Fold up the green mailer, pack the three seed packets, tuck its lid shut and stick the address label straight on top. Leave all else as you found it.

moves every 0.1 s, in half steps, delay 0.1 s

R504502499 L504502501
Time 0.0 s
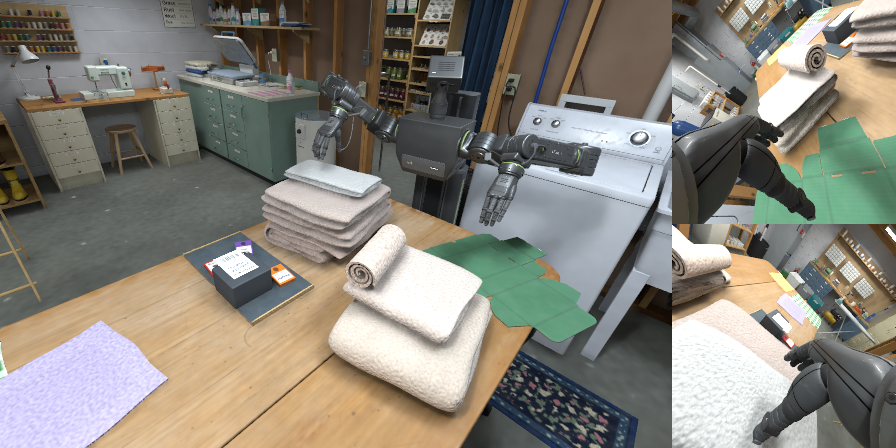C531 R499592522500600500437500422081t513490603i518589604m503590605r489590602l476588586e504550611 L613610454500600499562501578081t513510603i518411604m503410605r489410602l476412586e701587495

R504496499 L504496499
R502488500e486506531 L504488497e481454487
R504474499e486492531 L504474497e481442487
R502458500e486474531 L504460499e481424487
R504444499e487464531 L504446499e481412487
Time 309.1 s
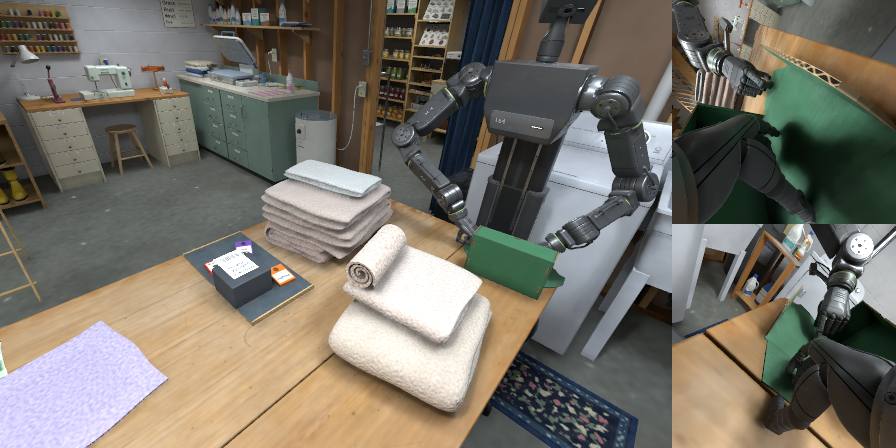C531 R626665492504600495575494435020t513516590i514560590m505537562r492534555l482533550e572592565 L654662455474590466580500439065t512513602i513407602m505463562r492466556l482467550e743603490

R512506488500500498500t500501501 Lt510487504i506510504
R510502490497500496500i499505503 Li506511504
R511498492495500493500i499505502 Lt510486504i506513504
R509492492490500490500t500503500i499504502 Li506514504
R509488492487500484500 Lt511485505i506516505
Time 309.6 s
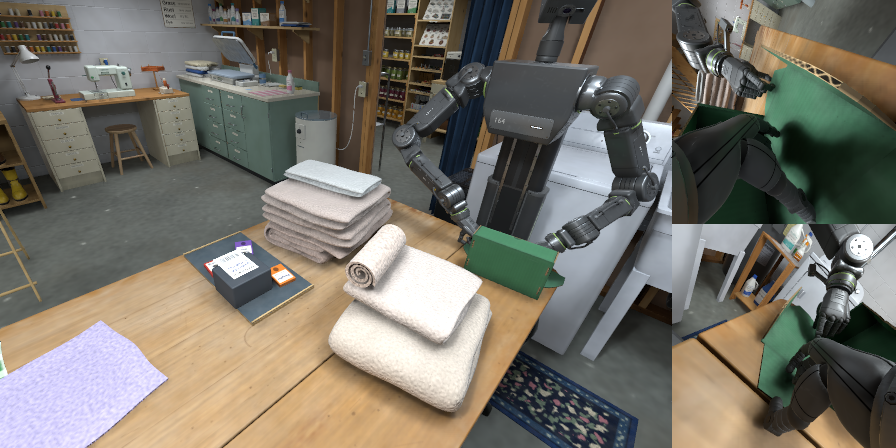C531 R627664491505600495575493435024t514514592i513563592m505537562r492534555l482533550e572592564 L654662455473590466579501439065t512513602i513408602m505463562r492466556l482467550e743603490

R509482492484500481500t500505498i500499499e481482508 Lt511484505i506516505
R510476490482500479500t500506497i501497499e481480506 Lt510483505
R512470490484500481500t500508497e483480505
R517466485486500488500t500510496e489486504 Lt510482504
R527460479486500499500e497496505 Li505516504
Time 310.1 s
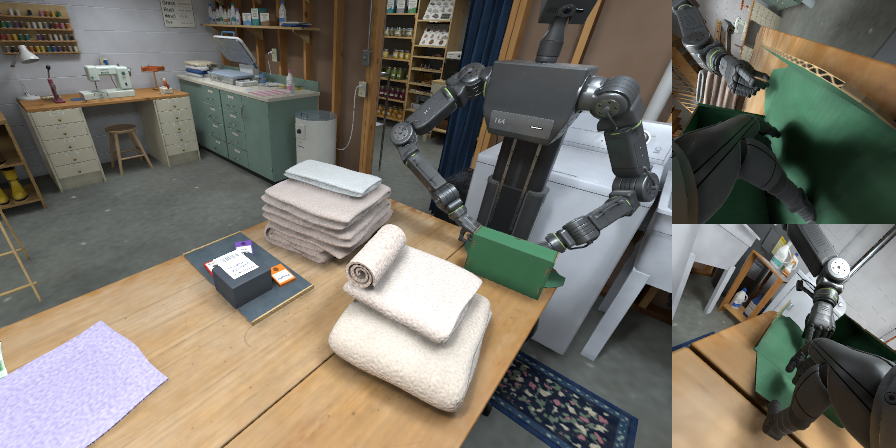C531 R628660491516598485574478436027t514511592i514563592m505537562r492534555l482533550e570590566 L654662455473590466579501439064t513513602i513409603m505463562r492466556l482467550e743603489

R536458473483500509500t500512495 Lt510481504
R545462467483500515500t500512495 Lt510481504
R549472460481500520500t500512496
R553488456481500520500 Lt510479505
R551504456487502517500t501504500 Lt511478505
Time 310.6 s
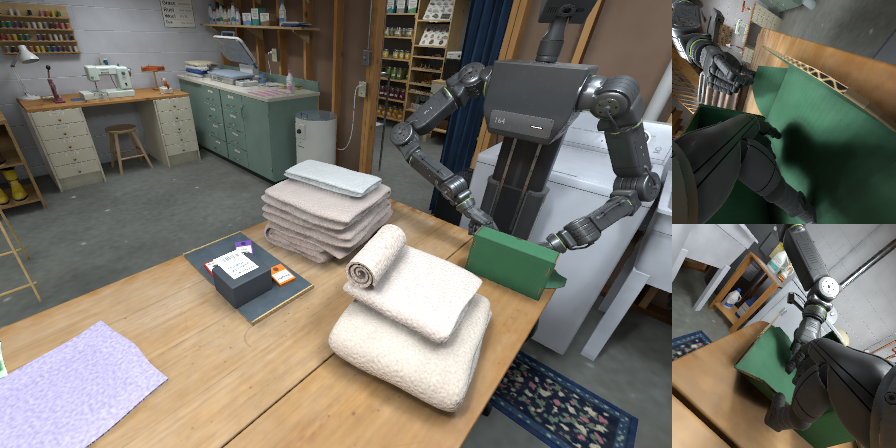C531 R633651487511596475575475439017t514520587i514562592m505537562r492534555l482533550e572592568 L654662455472590467579502438064t512514602i513411604m505463562r492466556l482467550e744602489

R547514459492502512500t501500502
R544524461t500496504 Lt511478505
R542528464t499495504
R535536469t499495503
R530544474t499495502 Lt511478504
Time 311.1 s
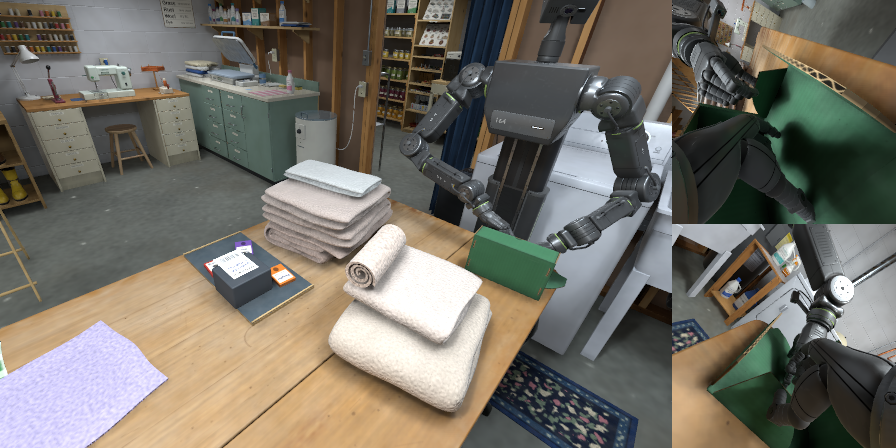C531 R643653478504595470577478440016t514521589i514562592m505537562r492534555l482533550e582600563 L654662455473590466579501439063t512512603i513410603m505463562r492466556l482467550e744602489

R521550480 Lt512478504
R514554487t500497502
R507548493t500497501
Lt512477504
hold
